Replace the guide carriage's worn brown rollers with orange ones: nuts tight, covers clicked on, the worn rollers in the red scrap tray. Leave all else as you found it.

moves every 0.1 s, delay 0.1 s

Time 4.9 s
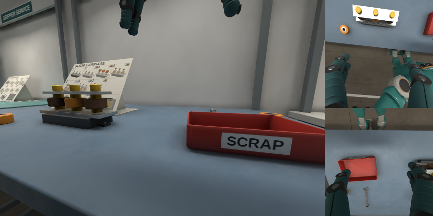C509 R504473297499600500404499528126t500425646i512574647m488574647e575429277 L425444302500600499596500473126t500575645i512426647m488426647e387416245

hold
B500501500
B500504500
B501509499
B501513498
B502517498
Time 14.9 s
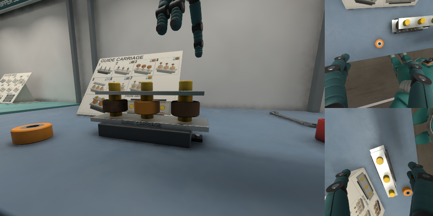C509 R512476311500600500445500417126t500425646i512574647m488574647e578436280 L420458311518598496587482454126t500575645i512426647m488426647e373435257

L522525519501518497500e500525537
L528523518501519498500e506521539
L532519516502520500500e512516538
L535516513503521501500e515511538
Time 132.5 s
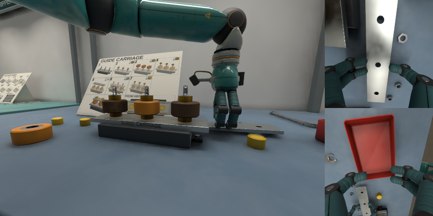C509 R592496287498600495473495404046t500468630i512531630m488531631e632449227 L538524324499600500526500597042t500529630i512470631m488469631e464458320

Lt500491497i500507498m500509497
L500501500t500495500i500505499m500506499
Lt500508507i500500505m500501505
Lt500506507i500500505m500500505
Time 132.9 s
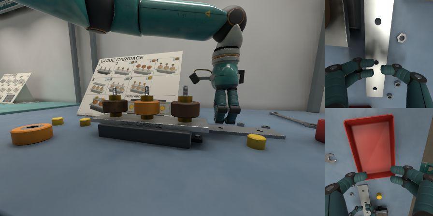C509 R592496287498600495473495404046t500468630i512531630m488531631e632449227 L538523324500600500526500597012t500512623i512483626m488483626e464457320

Lt500502505i500500504m500501504
L500500500t500496502i500504501m500504501
Lt500495500i500505500m500505500
Lt500495500i500505500m500505500
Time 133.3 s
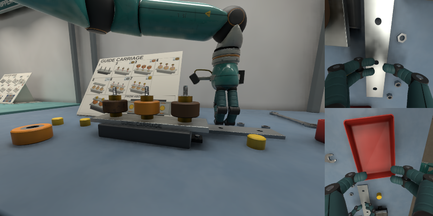C509 R592496287498600495473495404046t500468630i512531630m488531631e632449227 L538523324499600500526500597015t500516629i512484631m488484631e464457320

Lt500496500i500505500m500505500
Lt500497500i500505500m500505500
Lt500497500i500505500m500505500
L500498500t500506500i500495500m500495500
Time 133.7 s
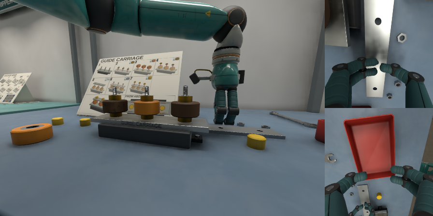C509 R592496287498600495473495404046t500468630i512531630m488531631e632449227 L538523324499600500526500597003t500510630i512490631m488490631e464457320

L500490500t500514500i500485500m500485500
L500481500t500523500i500478500m500481500
L500477500t500522506i500473510m500472510
L500479500t500523514i500471516m500471516
